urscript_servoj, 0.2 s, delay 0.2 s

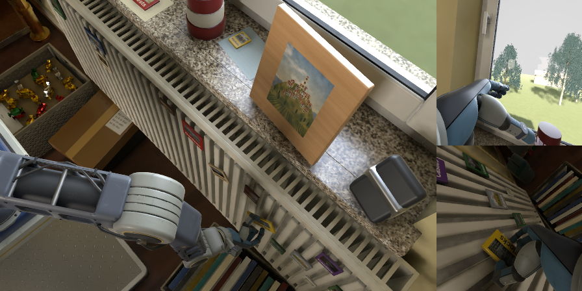R joints 53 87 1 90 146 56 -33, 639 -525 711, 100 0 0, 0 -47 -88, 28, tips 13 11 92, 13 67 92, 5 37 56, -8 35 50. L joints 1 -17 8 131 15 -18 48, 648 57 1368, 74 -54 -39, -67 -66 -34, 81, tips 13 10 103, 18 -89 104, 3 -89 105, -11 -90 102. Torso joints 596. Camera 385 -621 1682, 30 32 -90, 73 -69 0
servoj([0.9300, 1.5224, 0.0115, 1.5754, 2.5425, 0.9721, -0.5754]) # right
rq_move(166) # right
set_thumb([0.013, 0.011, 0.092]) # right
set_index([0.013, 0.067, 0.092]) # right
set_middle([0.005, 0.037, 0.056]) # right
set_ring([-0.008, 0.035, 0.050]) # right
servoj([0.0113, -0.2952, 0.1369, 2.2822, 0.2571, -0.3182, 0.8408]) # left
rq_move(0) # left
set_thumb([0.013, 0.010, 0.103]) # left
set_index([0.018, -0.089, 0.104]) # left
set_middle([0.003, -0.089, 0.105]) # left
set_ring([-0.011, -0.090, 0.102]) # left
set_torso([0.596])

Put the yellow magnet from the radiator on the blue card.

servoj([0.9591, 1.4726, -0.0753, 1.6925, 2.4035, 1.1600, -0.7040]) # right
rq_move(212) # right
set_thumb([0.013, 0.019, 0.090]) # right
set_index([0.014, 0.058, 0.090]) # right
